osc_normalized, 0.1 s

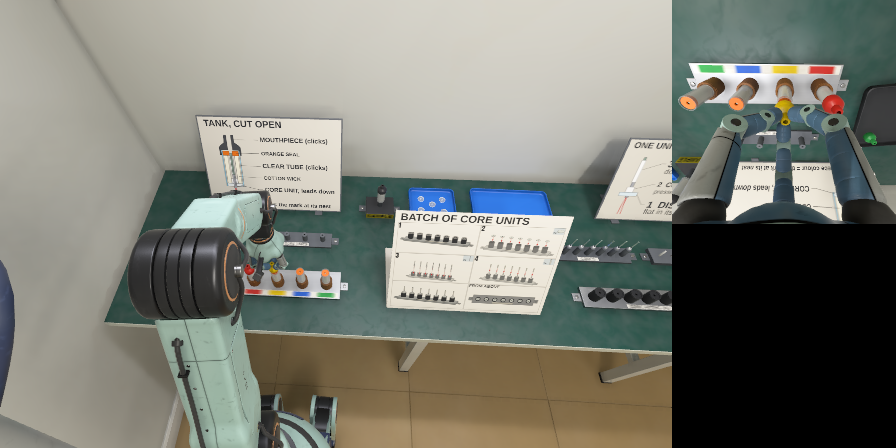R 386 26 131, 0 0 -100, 51 86 0, 9, tips 0 -11 146, 12 7 146, -11 6 146. Base. Camera -42 -171 996, 54 3 -84, 3 -100 -2

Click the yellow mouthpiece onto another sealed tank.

[-0.007, -0.002, -0.018, 0.035, -0.027, 0.000, 1.00, 0.000, 0.000, 0.000, 0.000, 0.000, 0.000, 0.000, 0.000, 0.000, 0.000, 0.000, 0.000]
